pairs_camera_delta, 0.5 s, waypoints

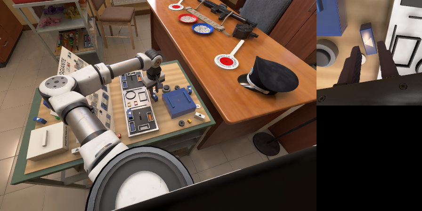R -23 -79 771, 0 56 83, -82 47 -32, 26. Base. Camera 669, 0 -56 -83

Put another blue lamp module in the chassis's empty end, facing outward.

position x=+0 y=+22 z=+33 rotation rx=-0.2 ry=+0.1 rz=+0.2 | base forward=+0 left=+0 turn_left=+0.0
